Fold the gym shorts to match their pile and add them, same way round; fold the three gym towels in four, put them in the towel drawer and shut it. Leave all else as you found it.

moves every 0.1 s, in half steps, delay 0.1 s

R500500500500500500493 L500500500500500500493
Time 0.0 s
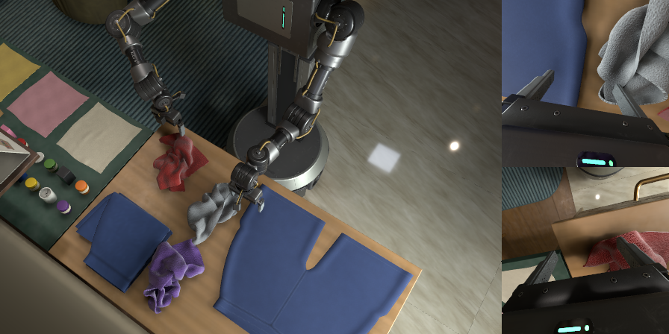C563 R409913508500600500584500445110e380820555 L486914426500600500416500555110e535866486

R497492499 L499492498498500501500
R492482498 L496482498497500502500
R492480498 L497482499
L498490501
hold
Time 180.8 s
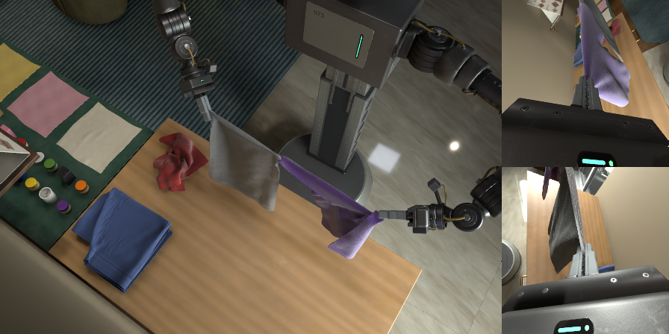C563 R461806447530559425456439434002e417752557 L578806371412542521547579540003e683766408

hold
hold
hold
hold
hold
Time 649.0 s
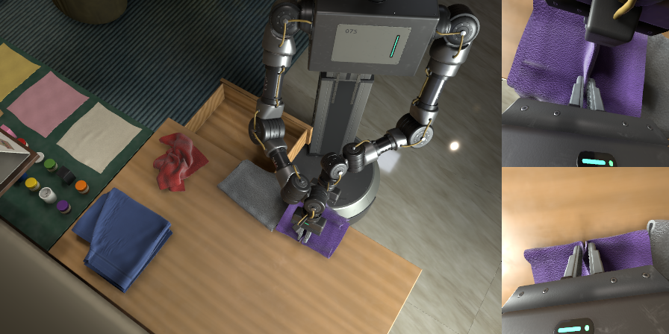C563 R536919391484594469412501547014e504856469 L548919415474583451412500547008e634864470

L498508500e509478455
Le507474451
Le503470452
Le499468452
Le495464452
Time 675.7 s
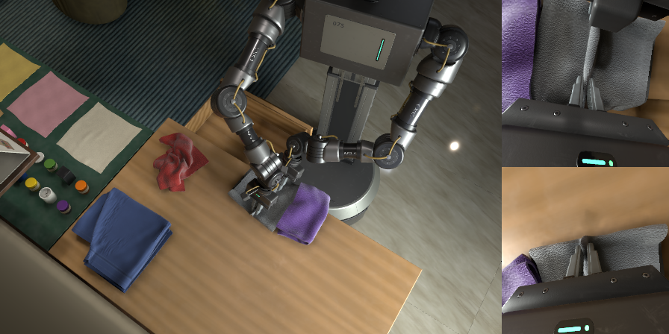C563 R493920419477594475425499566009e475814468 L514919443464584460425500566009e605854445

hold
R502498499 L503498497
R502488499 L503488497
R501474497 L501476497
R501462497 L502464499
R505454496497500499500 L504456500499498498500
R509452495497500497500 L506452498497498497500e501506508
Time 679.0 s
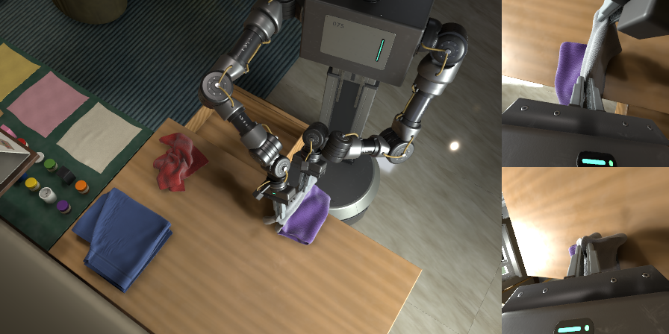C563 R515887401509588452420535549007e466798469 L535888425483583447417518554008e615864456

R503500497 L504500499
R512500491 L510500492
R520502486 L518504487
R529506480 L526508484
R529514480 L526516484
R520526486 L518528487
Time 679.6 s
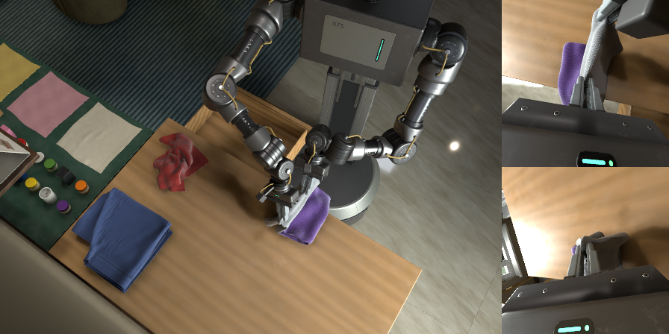C563 R520888398509588452420534549007e471800466 L539889422483583447417518554008e619865455

R506530493 L508532493500500500500
R495518504 L493520505
R482502513 L480502516
R467490525 L466490528
R457486533 L460488535
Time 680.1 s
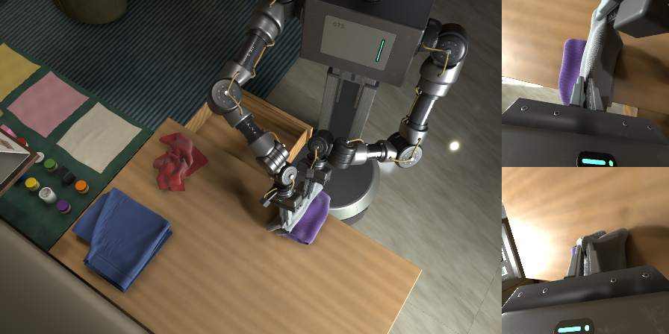C563 R519893398508587452420534549007e469802468 L538893423483583447417517554008e618863452

R456490536e455484528 L458490535
R459496533499500498500 L459496533
R462502529 L462500529
R464504529 L464504529
R466508528 L466508528
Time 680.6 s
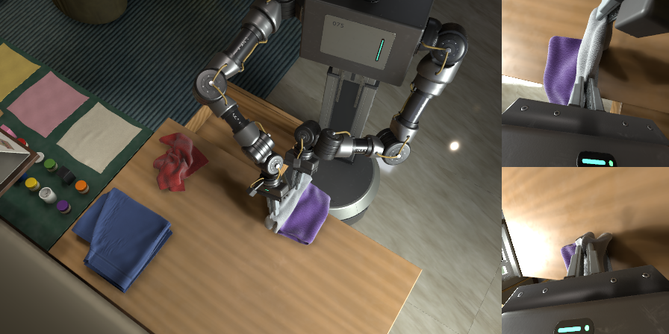C563 R508891407509587452420535549007e458800475 L528892431483583447417518554008e608860454

R469514525 L469512527
R472526521 L472522523
R475536520 L475532520
R479540517 L480536516
R482540513 L482538515
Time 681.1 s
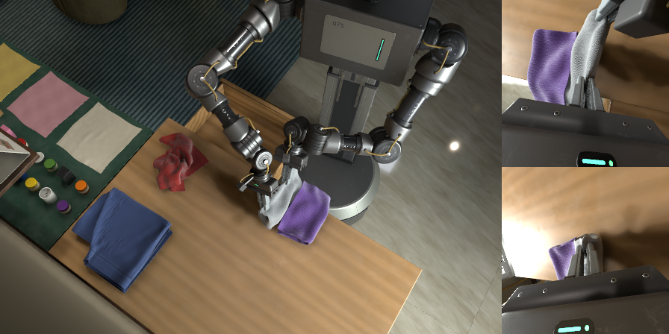C563 R501897413509587452420535549007e453804482 L520898438483583446417518554008e602857452

R483542513 L484540515
R485544512 L485542512
R487544511e501522508 L489544511
R486542509 L489542511
R488538509 L491540510
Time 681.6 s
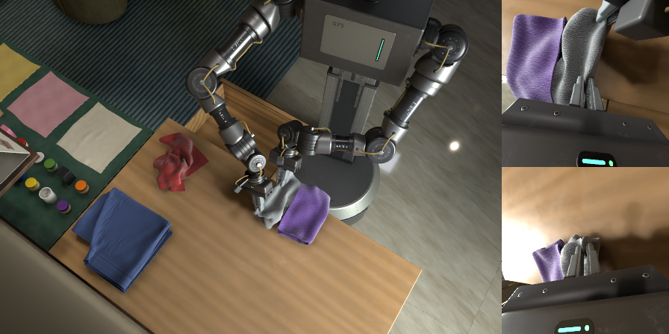C563 R497909416509587452420535549007e453810484 L516909441483583447418518554008e597854451

R490532508 L490532508e478488500
R494526507 L494526507
R497516503 L495516504
R498508501 L499508503
hold
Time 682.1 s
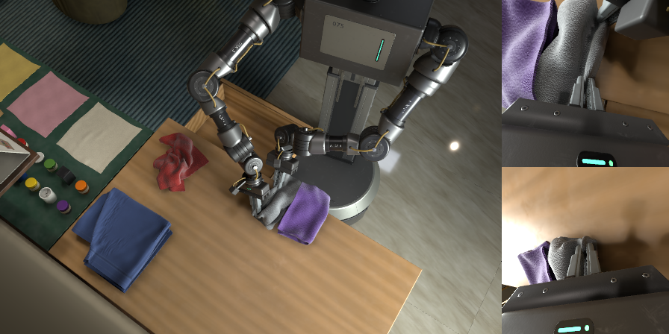C563 R495916418509587452420535549007e454814486 L514915442483583447418518554008e593852451

hold
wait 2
R500500500
hold
R498500501
R496500501 L502504499
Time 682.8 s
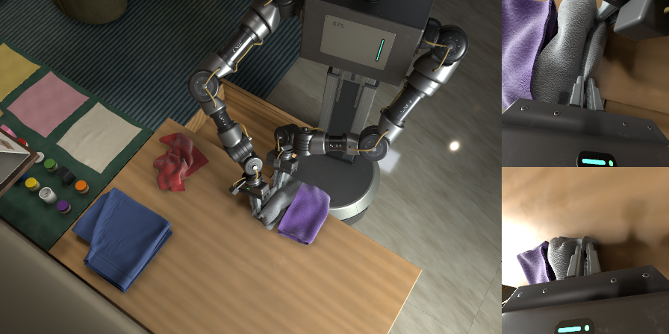C563 R495916418509587452420535549007e453814486 L514916443483583447418518554008e594852451

R493498505 L500502500
R490498508 L498502501
R488498509
R490498508 L499502503
R492498507
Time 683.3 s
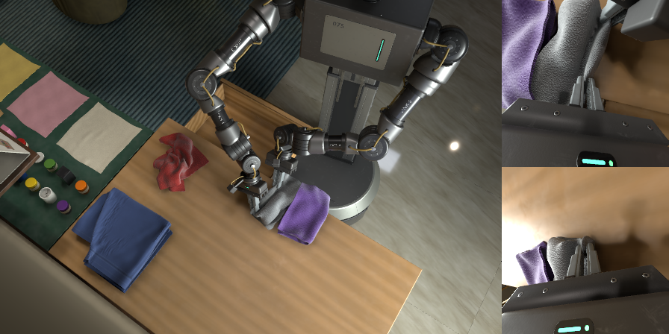C563 R492915420509587452420535549007e451814488 L513916443483583447418518554008e593852452

R493500505
R494500502 L500500500
R498500501
hold
hold
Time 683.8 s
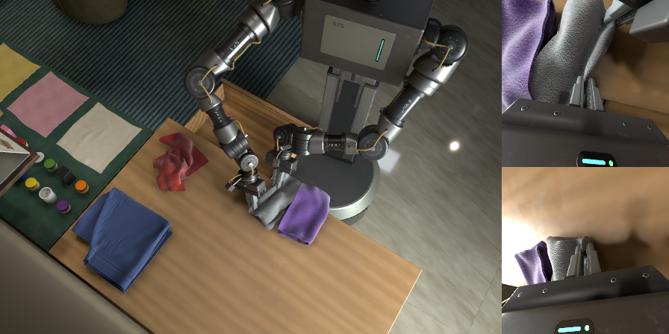C563 R491915421509587452420535549007e451813489 L513916443483583447418518554008e593852452

hold
R500500500500500500515 L501502502500500500514
hold
L500500500
hold
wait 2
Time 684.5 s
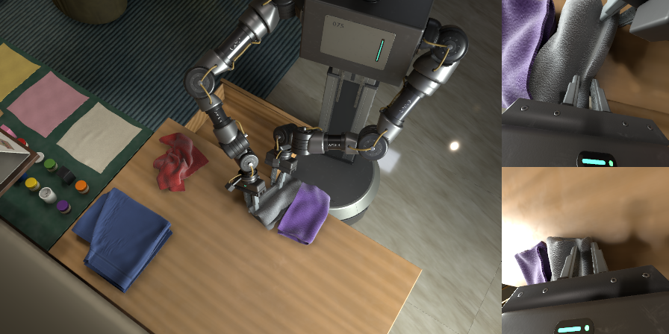C563 R491915421509587452420535549022e451813489 L513916443483583447418518554022e593852452

hold
R498500501504502505505 L500498500501500502506
R496498501508504510510 L497498503501500502511
R495496504509506514500 L491498505503502503500
R488494509511508517509 L485496510504504505504
R477494517512508519500 L475494518504504505500
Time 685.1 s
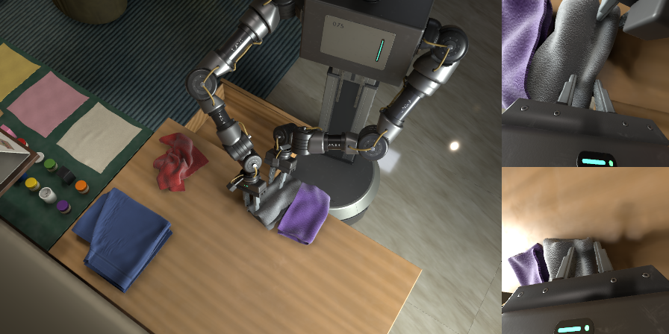C563 R490915422499590457420525554033e453812485 L512915444481583448418515555034e593851452

R468494523512508519500 L465494526505506507500
R468494527509508518500 L468494527505506507500
R474490523508506516510 L478492521505504507510
R484484515507504512500 L490486514504502505500
R493478509504502511507 L498480507504502505507
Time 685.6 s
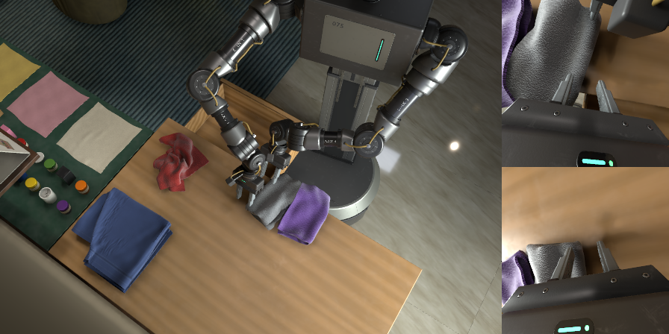C563 R483911427483592465421508560050e455809482 L505913450474584453419508559050e590851454

R497470508504500509500 L502472506504502505500
R497462508503500507506e503470486 L502468506504500505506
R498460507503502507500 L503466507
R498462507503502507503 L503466507501500502503
R501468504502500506500 L502470506501500502500
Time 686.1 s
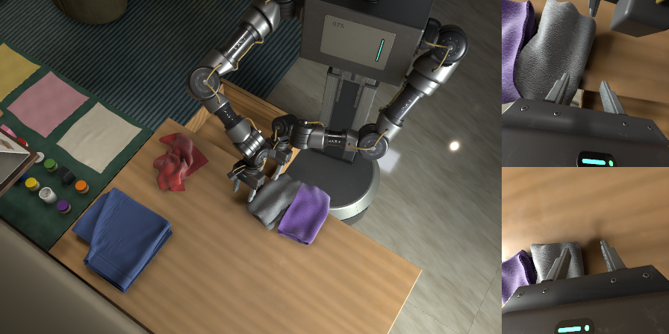C563 R482903429477592468421501561059e455802479 L506905451471585455420504559060e593853454

R501474502 L501478504501500502500
R501486502501500502500 L501488502
hold
hold
hold
B496500500
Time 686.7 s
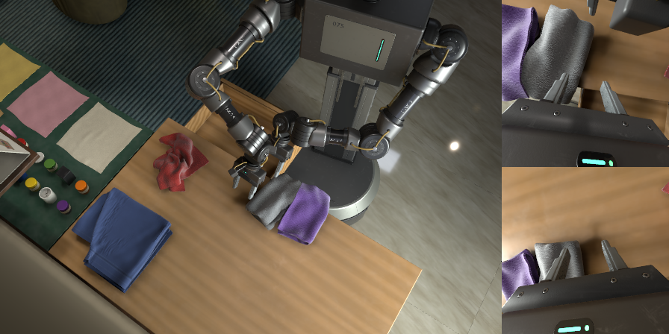C563 R482899430475591468421500561059e456800478 L506902452471584455420503559060e594854455

B485500500
B470500500
B455500499
B446500499
B443500499
